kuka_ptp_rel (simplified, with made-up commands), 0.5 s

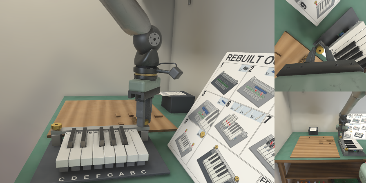R joints 73 30 -3 105 2 45 54, 171 -488 66, 0 0 -100, -76 65 0, 31. Torso joints 520. Base. Camera -345 -347 262, 95 -22 -21, -21 -98 4

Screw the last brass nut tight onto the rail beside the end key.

PTP_REL {A1 10.80, A2 0.49, A3 13.88, A4 -0.20, A5 -9.86, A6 0.75, A7 -51.29}
